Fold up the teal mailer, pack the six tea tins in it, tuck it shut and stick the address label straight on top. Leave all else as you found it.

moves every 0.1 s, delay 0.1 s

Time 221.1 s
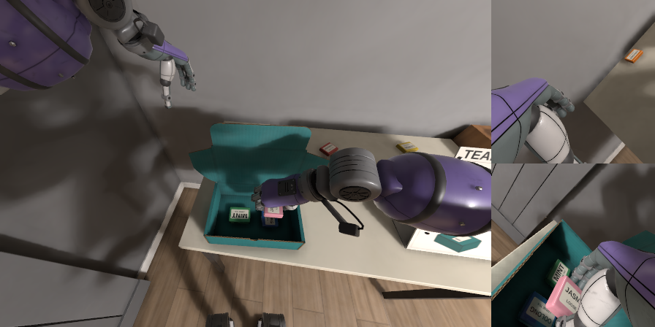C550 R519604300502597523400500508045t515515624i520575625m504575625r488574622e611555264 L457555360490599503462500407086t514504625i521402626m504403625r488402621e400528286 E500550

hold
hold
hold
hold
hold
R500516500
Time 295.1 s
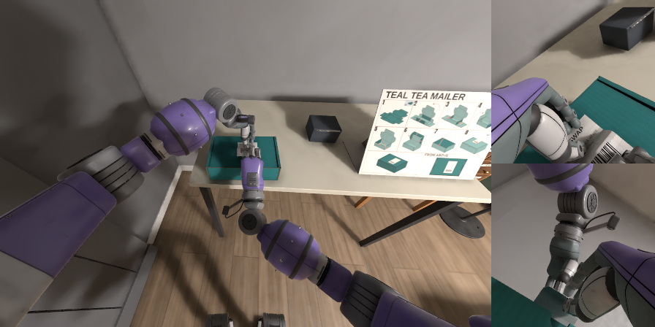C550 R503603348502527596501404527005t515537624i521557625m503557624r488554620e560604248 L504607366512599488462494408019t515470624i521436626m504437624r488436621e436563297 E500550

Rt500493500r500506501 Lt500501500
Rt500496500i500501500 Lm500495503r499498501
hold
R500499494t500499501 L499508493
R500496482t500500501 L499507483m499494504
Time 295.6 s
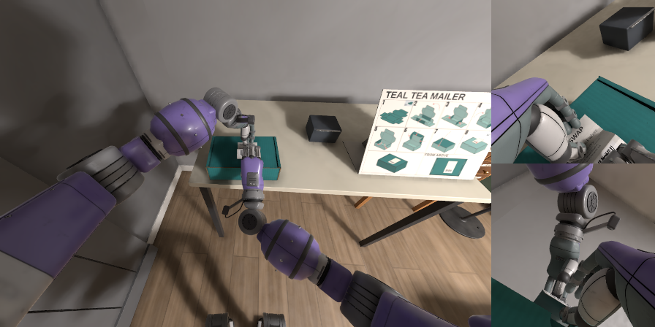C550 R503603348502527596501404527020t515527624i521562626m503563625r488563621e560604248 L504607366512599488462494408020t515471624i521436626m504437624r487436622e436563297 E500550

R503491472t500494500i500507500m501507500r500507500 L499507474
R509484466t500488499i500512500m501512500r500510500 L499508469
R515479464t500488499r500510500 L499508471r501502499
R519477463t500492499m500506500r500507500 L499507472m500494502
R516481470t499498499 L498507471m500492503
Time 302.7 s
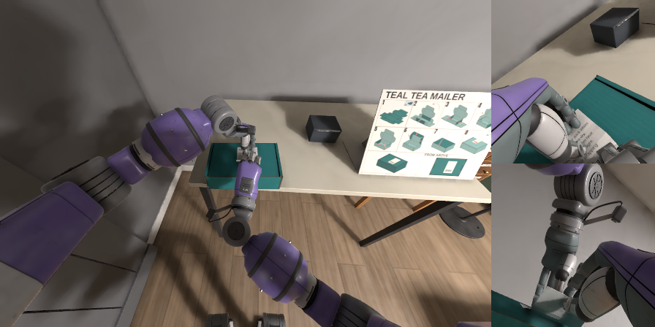C550 R503602339514540590517409538000t515540623i521554624m504556625r488552622e551607239 L504607355512599488462493408019t515470625i521435626m504437625r488436621e429567293 E500550

Rm500497499 Lt499500499m499494503
Ri499497500
Lr500496501
R500500501t500503499i500498499m500498499 Lm500493504
Rt500499500i501500499m500500499 Lm500493503
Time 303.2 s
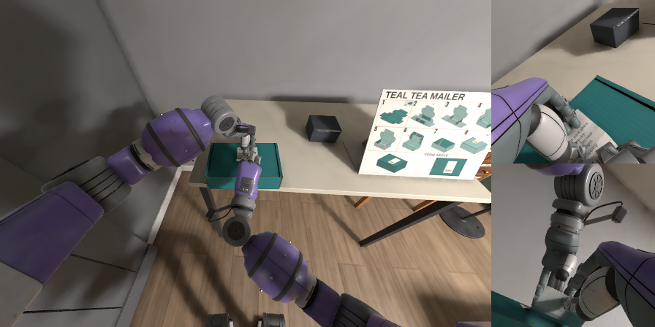C549 R503602339514540591517409538000t515541623i521554625m504557625r488552622e551607239 L504607355512599488462494408019t515470624i521435626m504437625r487436622e429567293 E500550

Ri501502499m500501500r500501500 Lm500492503
Rt500498500i500502500m500502500r500502500
Rt500497500i500503500m500503500r500503500 Lm500491504
Rt500496500i500504500m500504500r500504500 Lt501500500
Rt500496500i500502500r500504500
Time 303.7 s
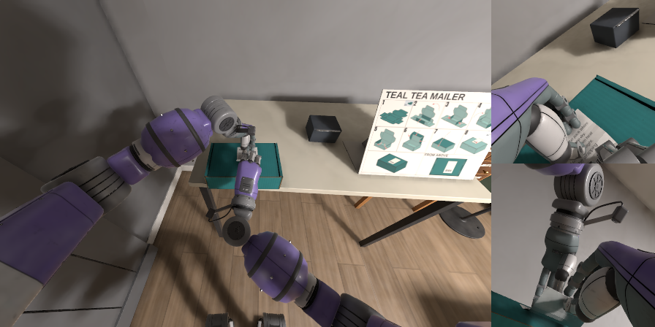C549 R503602339514540591517409538003t515539623i521556624m504559625r488554622e551607239 L504607355512599488462494408019t514470624i521435626m504437625r488435621e429567293 E500550

Rt501496500m500502500 Lm500491504
Lm500490504
Lr499497501
R500501498t501494501i500504501m500503500r500507500
R500501493t501493501i500505501 Lm499489504
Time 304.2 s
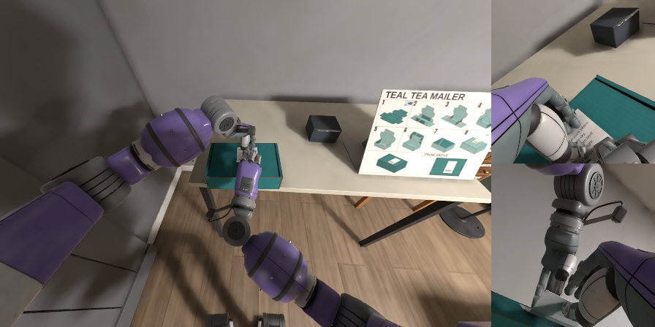C549 R503602339514540591517409538010t515534623i521558624m504562625r488558622e551607239 L504607355512599488462494408019t515470624i521435626m504437625r488435621e429567293 E500550

R500502490t501493501i500505501
R500502489t501495501i500503501 Lr499497502
R499501487t501496500i500505500m500503500r500504500
R498500482 Lm500489505
R499499479t499499499 Lm500488505
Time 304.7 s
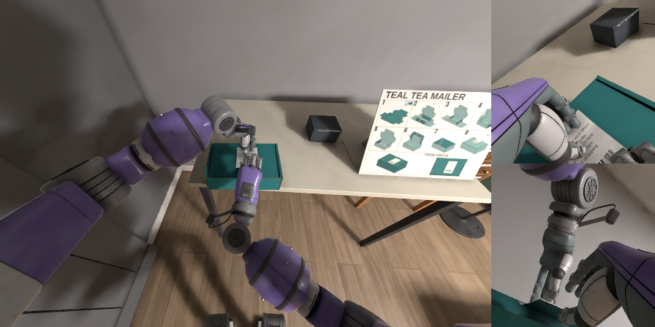C550 R503602335514540591517409537026t516524625i521564625m504565625r488565622e552607236 L504607355512599488462494408019t515470624i521435626m504437625r487436622e429567293 E500550

R500499480t499502499
R500499486t499503500 Lm500488504r500496501
R500499494t499503500
hold
R500501501
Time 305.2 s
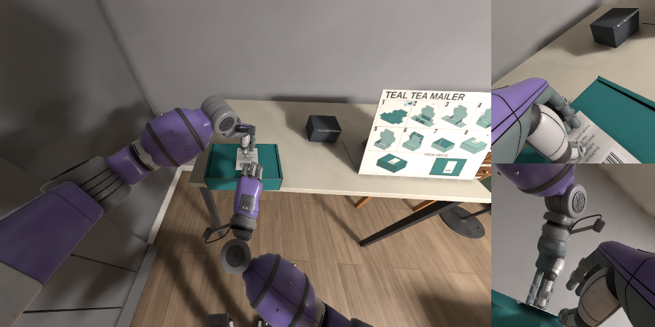C549 R503601326514540591517409538027t515525624i521567625m504567625r488568622e554608230 L504607355512599488462494408020t515470624i521435626m504436625r487435622e429567293 E500550

Ri500501500r500499500 Lr500496500
R498503497497496498500t500505500i500497500m500496500r500495500
R494507491494491496500
R492513487492488494500m500496500r500495500e522497493 Lm499487505
R492518487492488494500t500503500i500496500m500497500
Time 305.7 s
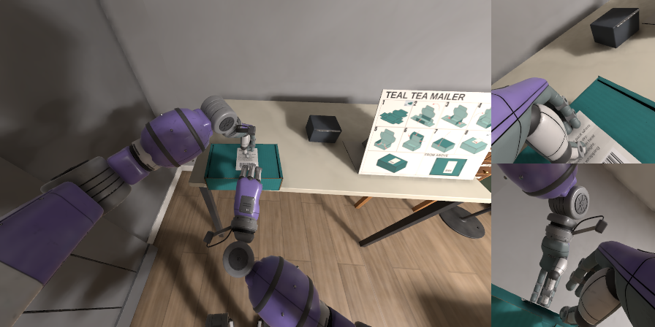C549 R501603324510543590513410542021t515529624i521565625m504565625r488564622e556607228 L504607355512599488462494408020t515470624i521435626m504436625r488434621e429567293 E500550

R495523492495491495500i499500500m500499500 L500508495r500499501
R498529498t501507498i499497499m500498499 L499508488
R500528505499499500500t500500499i500501500m501500500 L499508483498500500500m499488504r500501500
R500523509t500504499i500498500m500499500 L500509480r500503499
R500514508t500507498i500495499m500498499 L501511478m500497502
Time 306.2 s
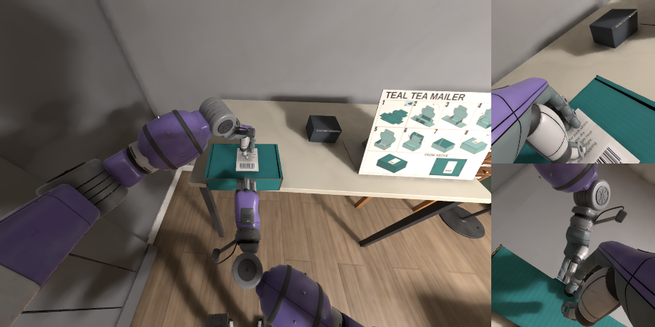C550 R499615321502550587501413550012t516535623i521562624m504562625r488562622e562607227 L504606352512599489462495408024t515470624i521435626m503427627r487432622e427567292 E500550

R500506504t501512497i500493498m500496499 L501511478m501502502
Rt500496502i500500501m500500501 L500511478m501506501
Rt500496502i500503501m500501501 L500511478m501509500
Rt499490503i500504502m500502501 L499512478m501511500
L499512478m501512499e493504495
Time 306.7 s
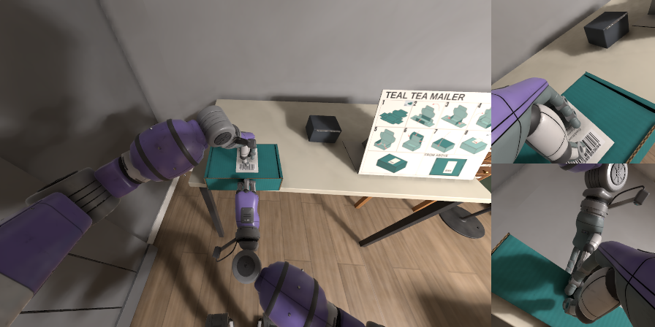C550 R499619323502550587501413550005t516539623i521559624m504560625r488562622e561607229 L504606344513599491462496407027t515470624i521435626m503422629r487435621e423570289 E500550

L499510479m501511499
L499509479m501509499
L499502484m500506499
L499491491
L500479499
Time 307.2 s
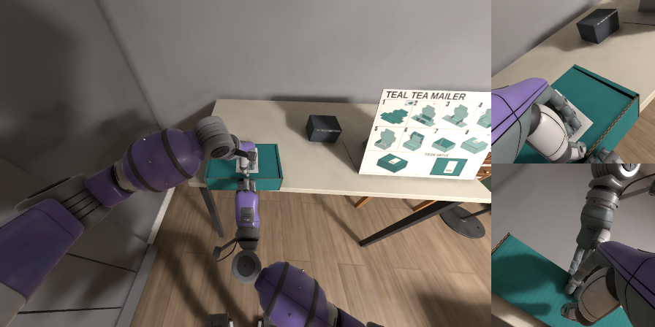C550 R499619323502550586501413550014t515532625i521561626m504561625r488562622e561607229 L504607334512599489462494408019t515470624i521435626m505438626r487435621e420571286 E500550

L500472504m500497500
L501469507
L500467509m500497500
L500474508
L500488504
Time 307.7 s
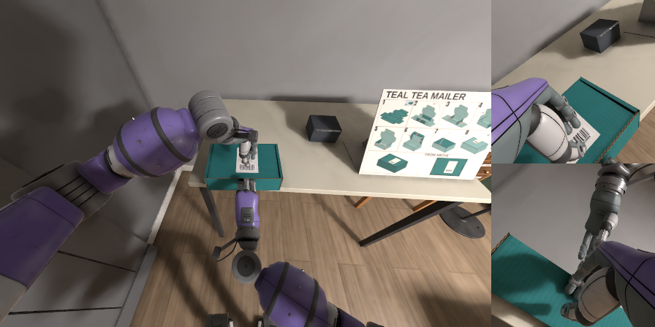C550 R499619323502550587501413550014t515532625i521561626m504561625r488562622e561607229 L503593335512598487462493408019t515470624i521435626m504436626r487435621e421565290 E500550

hold
hold
R500501501 L497499500t500501500m500499500
R500501505 L481494499t500507500i500494500m500494500r500494500
R500500511 L464488498t500510500i500490500m500490500r500490500e469489488
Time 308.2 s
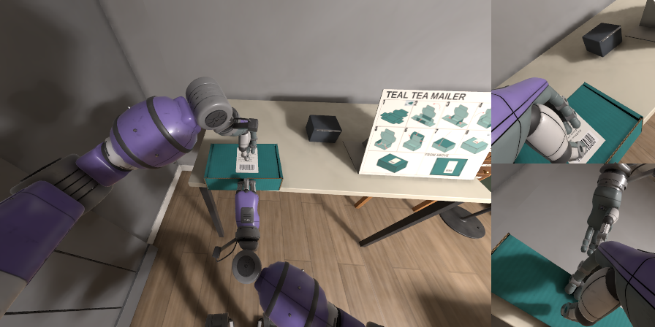C550 R499619323502550587501413550014t515532625i521561625m504561625r488562622e561607229 L503590336512598487462492408020t515470624i521435626m504436626r487435621e421564291 E500550

R499500516 L454485498
R499500519 L452484499t500501500i500499500m500499500r500499500
R500500521 L453486497t500503500i500497500m500497500r500497500
R501500521i501501500 L453487495t500508500i500492500m500492500r500492500
R501500521 L452489492t500512500i500488500m500488500r500488500
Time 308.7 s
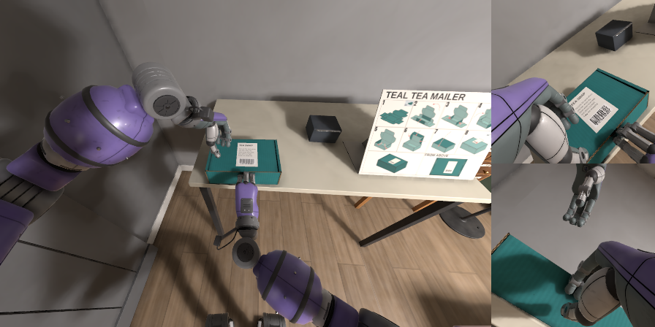C550 R499619331502550587501413550014t515532625i521561625m504561625r488562622e559607234 L481583336512598487462493408036t515478624i521428626m504428626r487427621e404558283 E500550

R500500517t500498500i500504500m500503500r500502500 L452492489
R500496500t500497500i500505500m500504500r500503500 L454494487
R502491482t500498500i500505500 L456495488
R510483472t500493500i500507500m500507500r500507500 L471496492
R518475472t500489500i500510500m500511500r500510500 L489499496
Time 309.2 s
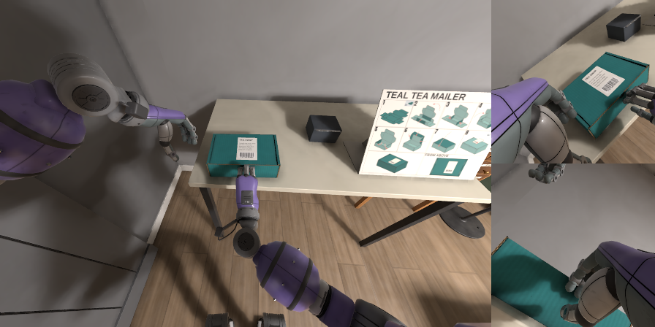C550 R499617334502550586501414550020t515530625i521565625m504564625r488564622e559606235 L457578331512598487462493408059t515490624i521416626m504416626r487415621e388552267 E500550

R526470475t500485500i500513500m500514500r500511500e532494480
R530467476r500511500
R530466477
R528467478 L500500500
R517480487
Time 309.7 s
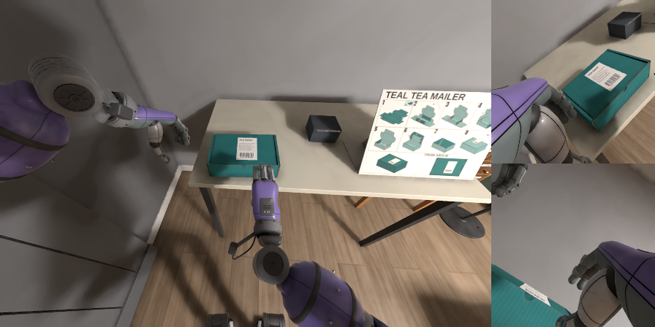C550 R512602320502551586501414551049t515515625i521579625m504579625r488579622e574603224 L454578330512598487462492408059t515490624i521416626m504416626r487415621e386551265 E500550

R507493496
hold
hold
L518506513t500496500i500502500m500503500r500503500
L537511526t500490500i500508500m500509500r500508500e529514536
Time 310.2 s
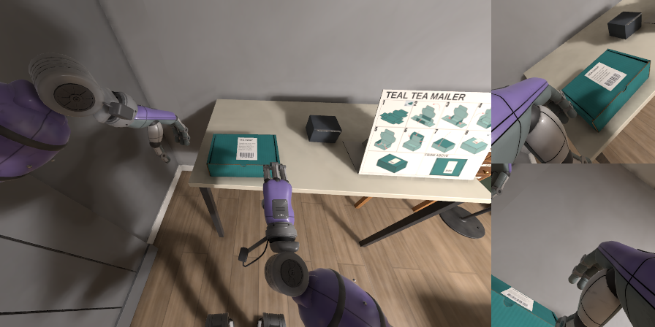C550 R516597317502550586501414550050t515514625i521579625m504579625r488580622e578601221 L454578330512598487462492408059t515490624i521416626m504416626r487415621e386551265 E500550

L547514533t500487500i500511500m500512500r500512500e538514542
L548514534t500488500i500512500m500512500r500512500
L547513532501501500500t500490500i500513500m500512500r500512500
L547514532t500492500i500506500m500506500r500505500
L547514533t500498500i500506499m500505499r500505500
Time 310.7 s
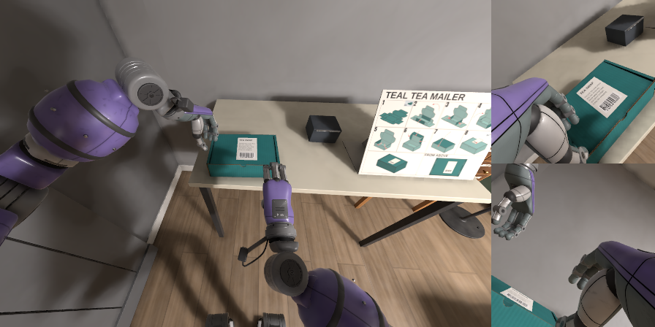C550 R516597317502550586501413550050t515514625i521579625m504579625r488580622e578601221 L476585345512598486461492408031t515476624i521430626m504431626r487430622e405558284 E500550

R500500500 L547515533t500497500i500503500m500502500r500503500
L545515533t500499499i500504499m500502499
L543519531t500494498i500505499m500503499
L531526526501500500500t500499500i500501500m500501500
L517533518t500496500i500502500m500501500
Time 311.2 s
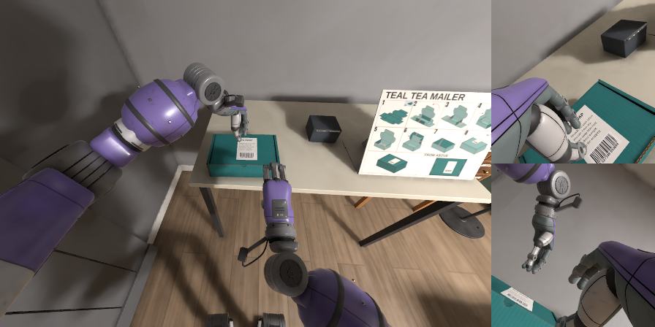C550 R516597317502550586501413550050t515514625i521579625m504579625r488580622e578602221 L500593361512598486461491408019t515470623i521437625m504436625r487435622e430560296 E500550

L505532511t500493499i500504499m500502500
L501525506t500501500i500498500m500499500e504507498
L500520503t500504501
L500516502
L500510504
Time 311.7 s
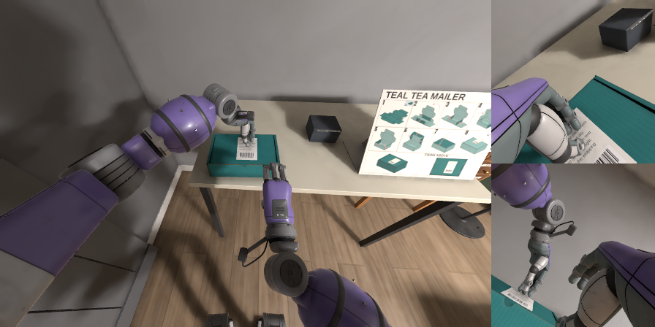C550 R516597317502550586501414550050t515514625i521579625m504579625r488580622e578602221 L504605367512598486461492408014t515466623i521439625m504437625r487435622e437563297 E500550

L500508506
L499506508m499496502r500496502
L499506509m499494503
Li500498501m499493504r499493503
Lm500492504r499492503
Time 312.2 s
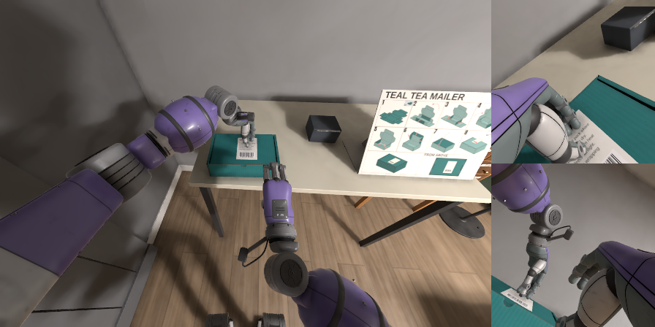C549 R516596317502550587501413550050t515514625i521579625m504579625r488580622e578602222 L505607370512598487461493408017t515471624i521437625m504440623r488440620e440563298 E500550

Li500497501m500491504r499491503
L498505501m500490504r499490503
L499496501i500497501m500489505r499490503
L497486500t500502500i500495501m500486505r499488503
L489478495t500508500i500492500m500483502r500486500
